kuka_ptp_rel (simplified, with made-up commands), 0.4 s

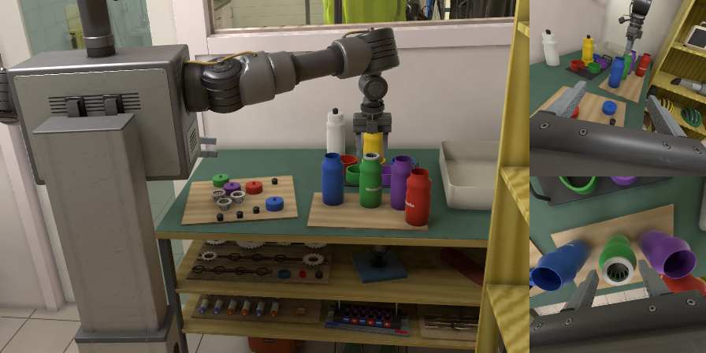R joints 109 72 -128 81 -71 9 -75, 432 -634 182, 0 0 -100, -11 -99 0, 64. L joints 64 17 -109 113 15 -19 -122, 399 -156 233, 18 -97 -17, -98 -18 0, 96. Torso joints 925. Base. Camera -1134 -446 830, 91 8 -41, 6 -100 -7

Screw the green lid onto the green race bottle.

R: PTP_REL {A1 1.40, A2 0.22, A3 0.41, A4 0.77, A5 -1.72, A6 -0.17, A7 0.06}
